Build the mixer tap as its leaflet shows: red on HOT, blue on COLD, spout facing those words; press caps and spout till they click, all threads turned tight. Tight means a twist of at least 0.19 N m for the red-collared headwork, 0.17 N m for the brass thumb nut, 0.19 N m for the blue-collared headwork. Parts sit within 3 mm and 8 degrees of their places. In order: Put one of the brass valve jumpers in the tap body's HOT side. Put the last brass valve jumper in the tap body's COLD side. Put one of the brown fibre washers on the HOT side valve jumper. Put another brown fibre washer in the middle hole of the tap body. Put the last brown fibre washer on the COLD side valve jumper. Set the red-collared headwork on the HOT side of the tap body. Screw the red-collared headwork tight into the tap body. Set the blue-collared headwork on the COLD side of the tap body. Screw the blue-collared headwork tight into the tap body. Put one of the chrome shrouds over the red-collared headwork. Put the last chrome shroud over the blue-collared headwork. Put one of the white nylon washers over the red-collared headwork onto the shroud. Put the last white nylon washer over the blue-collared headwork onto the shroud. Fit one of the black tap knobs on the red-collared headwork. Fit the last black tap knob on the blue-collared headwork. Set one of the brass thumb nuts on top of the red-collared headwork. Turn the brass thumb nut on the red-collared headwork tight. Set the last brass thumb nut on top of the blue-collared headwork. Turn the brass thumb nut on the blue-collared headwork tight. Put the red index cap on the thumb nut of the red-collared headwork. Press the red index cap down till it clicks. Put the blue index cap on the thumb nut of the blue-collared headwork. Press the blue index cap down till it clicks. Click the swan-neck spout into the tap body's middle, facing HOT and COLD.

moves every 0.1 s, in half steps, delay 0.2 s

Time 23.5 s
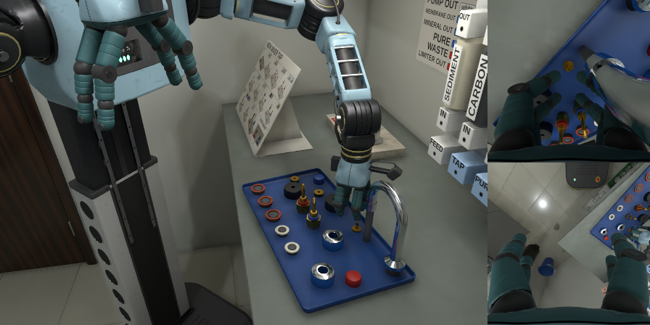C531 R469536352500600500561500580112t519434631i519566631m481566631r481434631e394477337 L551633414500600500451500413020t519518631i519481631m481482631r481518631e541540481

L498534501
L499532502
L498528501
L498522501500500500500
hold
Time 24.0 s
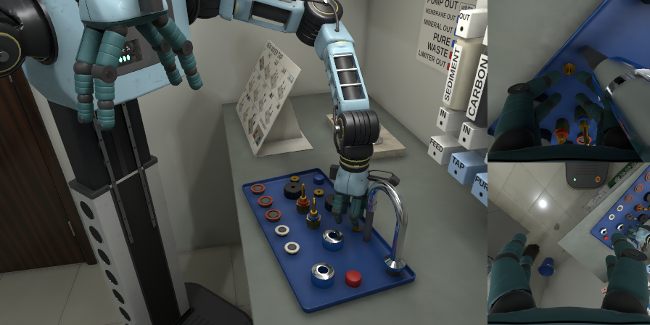C531 R469536352500600500561500580112t519434631i519566631m481566631r481434631e394477337 L550639415500600500451500413020t519518631i519481631m481482631r481518631e540543480

hold
hold
L499500502
hold
hold
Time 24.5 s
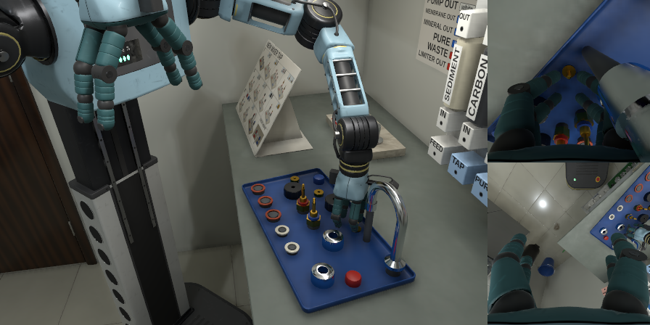C531 R469536352500600500561500580112t519434631i519566631m481566631r481434631e394477337 L550641415500600500451500413020t519518631i519481631m481482631r481518631e540545479

Lt500496500i500506499m500505500r500496500
hold
Lt500496500i500506500m500505500r500495500
Lt500496500i500505500m500505500r500495500
Lt500496500i500504500m500505500r500496500
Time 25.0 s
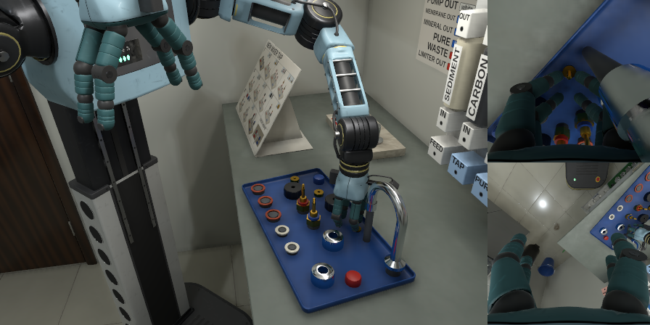C531 R469536352500600500561500580112t519434631i519566631m481566631r481434631e394477337 L550641415500600500451500413013t519515631i519486631m481485631r481515631e540545479

Lt500496500i500505500m500505500r500495500
Lt500496500i500505500m500505500r500495500
Lt500495500i500505500m500505500
Lt500501500i500500499m500505500r500495500
Lt500498499i500505498m500502499r500498499
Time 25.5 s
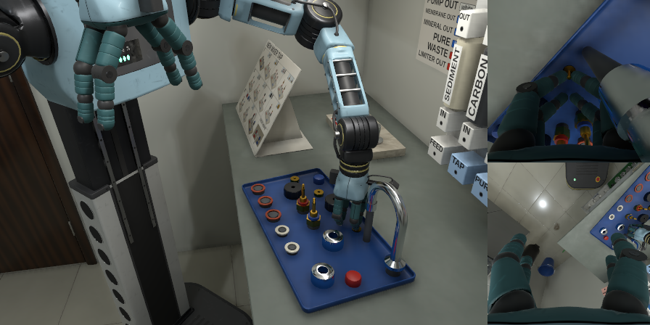C531 R469536352500600500561500580112t519434631i519566631m481566631r481434631e394477337 L550641415500600500451500413003t519510631i519491632m481492631r481509631e540545479

Lt500494497i500511495m500508496r500492496
Lt500489495i500516492m500513492r500487492
L499488504t500488495i500517492m500515492r500485492
L502470509t500489495r500486493
L514454533
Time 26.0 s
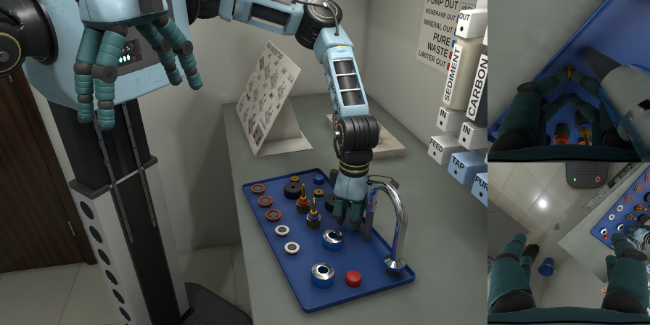C531 R469536352500600500561500580112t519434631i519566631m481566631r481434631e394477337 L550641415500600500451500413001t519509631i519492631m481495630r481506630e540545479

L531444569
L550442603
L562444629
L568448643500490500500
L570452650502474501500
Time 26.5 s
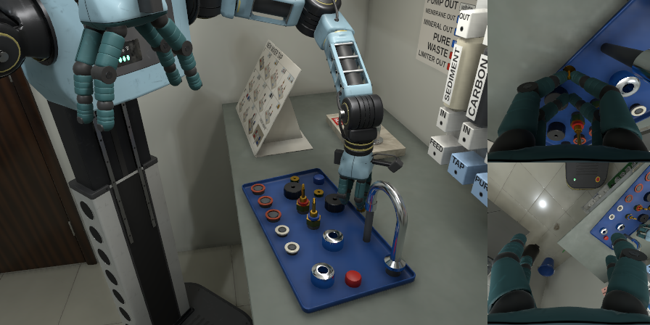C531 R469537352500600500561500580112t519434631i519566631m481566631r481434631e394477337 L556632425501600500451500413000t519509631i519492631m481495630r481506630e541540488

L570458646502446501500
L563462638502412501500
L557468624500386500500
L551472609500370500500
L544478595500364500500e478480544
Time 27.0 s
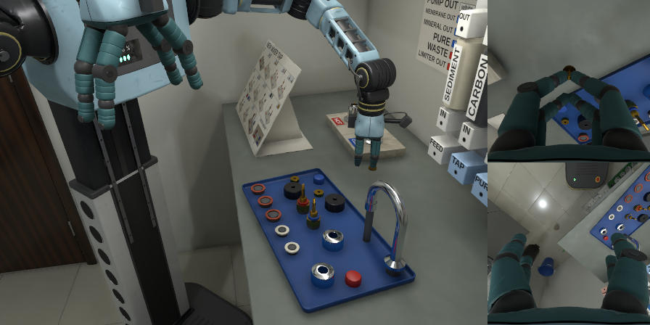C531 R469536353500600500561500580112t519434631i519566631m481566631r481434631e394477337 L569624453500600500480500402000t519509631i519492631m481495630r481506630e536533511

L539480585502362501500
L537482577502362501500
L534484574502362501500
L533484569500362500500
L529486566500362500500
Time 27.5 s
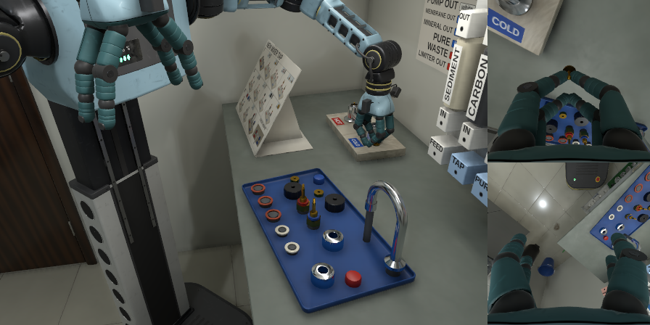C531 R469536353500600500561500580112t519434631i519566631m481566631r481434631e394477337 L578619471500600500566500425000t519509631i519492631m481495630r481506630e531530520

L530486564500360500500
L528488564502360501500
L528488564502360501500
L527488561502362499500
L527490559502362499500
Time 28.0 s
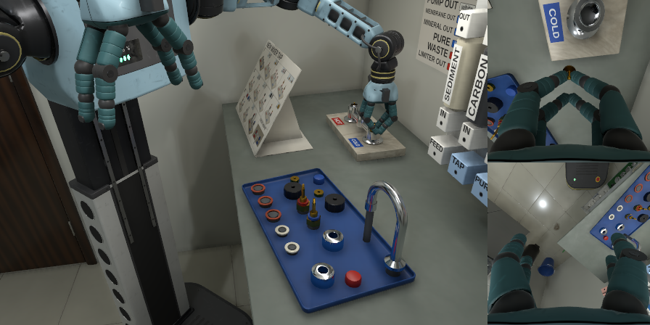C531 R469536353500600500561500580112t519434631i519566631m481566631r481434631e394477337 L584617485499600499600501509000t519509631i519492631m481495630r481506630e528529524

L525490559502362499500
L527492559500362500500
L527494559500362500500
L529498560501370498500
L527506561501386498500
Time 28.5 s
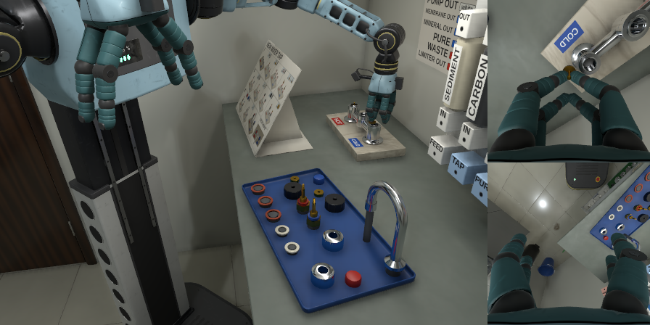C531 R469536353500600500561500580112t519434631i519566631m481566631r481434631e394477337 L590616497500600500552500586000t519509631i519492631m481495630r481506630e527529526

L521508551501414498500
L513506535500448500500
hold
hold
L498498499
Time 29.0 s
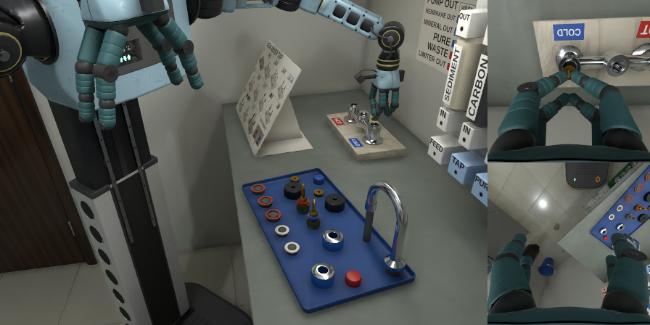C531 R469536353500600500561500580112t519434631i519566631m481566631r481434631e394477337 L595617506500600499490500600000t519509631i519492631m481495630r481506630e527530525

hold
hold
hold
hold
L497498497
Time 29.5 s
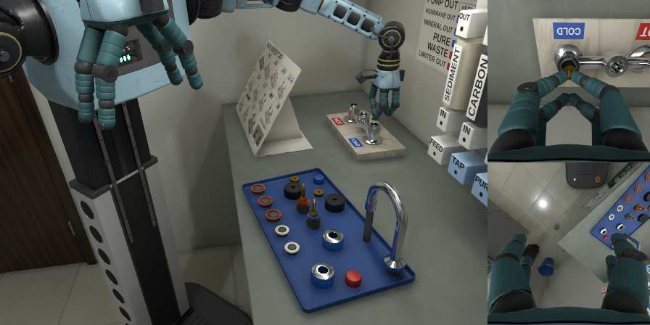C531 R469536353500600500561500580112t519434631i519566631m481566631r481434631e394477337 L595617507500600500488500599000t519509631i519492631m481495630r481506630e528530525

hold
hold
hold
hold
L494508498501498498500
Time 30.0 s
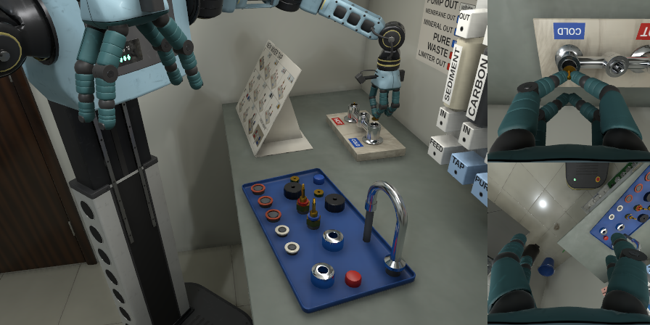C531 R469536353500600500561500580112t519434631i519566631m481566631r481434631e394477337 L595617506500600500488500599000t519509631i519492631m481495630r481506630e528530525

L494520498
L494526498
L496524499
L496518501
L496512501
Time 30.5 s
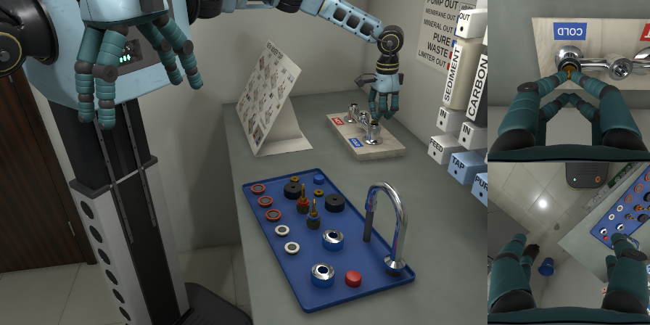C531 R469536353500600500561500580112t519434631i519566631m481566631r481434631e394477337 L595620506500600500488500599000t519509631i519492631m481495630r481506630e528530524

L496506501
hold
hold
hold
Lt500495498i500509496m500507497r500493497
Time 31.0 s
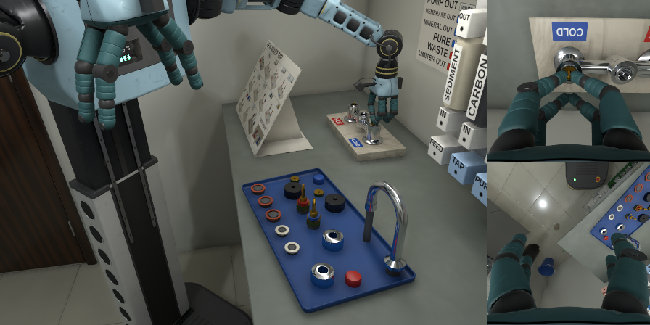C531 R469536353500600500561500580112t519434631i519566631m481566631r481434631e394477337 L595622506500600500487500599000t519509631i519492631m481495630r481506630e528531524

Lt500501500i500501500m500499500r500499500
Lt500502500i500498500m500498500r500502500
Lt500504500i500496500m500496500r500504500
Lt500510500i500488500m500489500r500511500
Lt500514500i500483499m500484500r500515500
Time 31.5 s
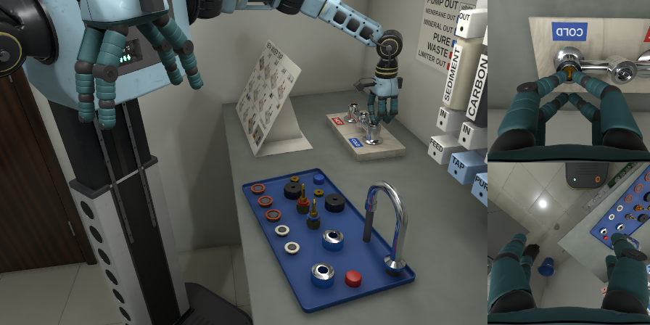C531 R469536353500600500561500580112t519434631i519566631m481566631r481434631e394477337 L595622506500600500487500599004t519511631i519491631m481493631r481508630e528531524

Lt500510500i500488499
Li500494500r500508500
Lm500496500
hold
L487490494500506500500
